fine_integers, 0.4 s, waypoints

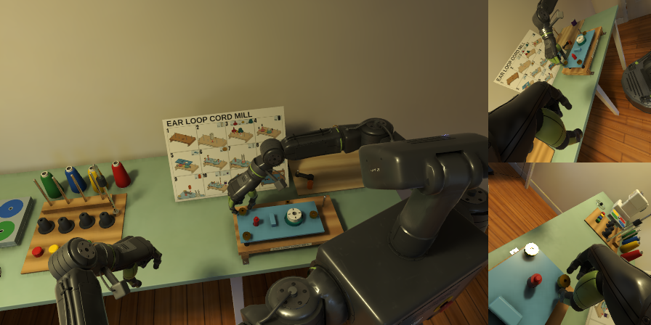R 473 102 868, 0 0 -100, 14 99 0, 19, tips 15 23 124, 15 70 126, 7 44 74, -10 40 66, -22 39 59. L 332 432 996, -1 -1 -100, -40 92 0, 25, tips 15 -19 125, 15 -74 125, 7 -44 74, -10 -41 66, -21 -39 60. Base. Camera -144 405 1770, 63 -32 -71, -48 -88 -3
47298,10163,86793,-2263,-31310,-2,1861,1515,2338,12383,1519,7006,12551,659,4392,7441,-964,3986,6623,-2154,3896,5921,33172,43203,99582,6441,-30640,71,2515,1513,-1888,12455,1523,-7408,12518,659,-4399,7423,-1005,-4050,6587,-2112,-3924,5980,0,0,0

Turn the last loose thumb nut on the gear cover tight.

47291,10200,86490,8232,-30301,-79,1865,1531,2347,12385,1512,7047,12561,656,4401,7461,-967,3978,6625,-2136,3897,5924,33163,43177,99604,6437,-30641,67,2466,1545,-1933,12423,1522,-7413,12515,656,-4399,7432,-1012,-4043,6509,-2165,-3912,5938,-1,-10,-4
